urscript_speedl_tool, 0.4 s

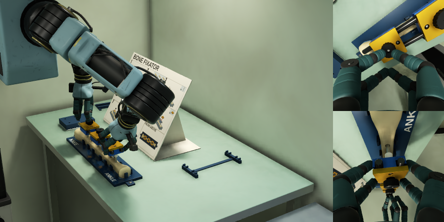R -172 706 1465, -36 80 47, -85 -7 -52, 49, tips 18 -31 131, 19 34 131, -19 29 131, -19 -29 131. L -293 676 1630, -6 100 1, -3 1 -100, 8, tips 19 12 129, 19 -12 129, -19 -5 128, -19 5 128. Base. Camera 795, 0 37 93, 100 0 0

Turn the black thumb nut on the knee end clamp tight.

speedl(in_tool([0.000, 0.000, 0.000, 0.00, 0.00, 0.00]), a=5) # right
rq_move(178) # right
set_thumb([0.000, 0.003, 0.001]) # right
set_index([0.000, -0.003, 0.000]) # right
set_middle([0.000, -0.007, 0.000]) # right
set_ring([0.000, 0.011, -0.002]) # right
speedl(in_tool([0.007, -0.025, 0.002, 0.10, -0.02, 1.39]), a=5) # left
rq_move(255) # left
set_thumb([0.002, -0.005, -0.003]) # left
set_index([0.000, 0.007, -0.008]) # left
set_middle([0.000, 0.005, -0.008]) # left
set_ring([0.000, -0.008, -0.005]) # left
set_base([0.000, 0.000, 0.000])
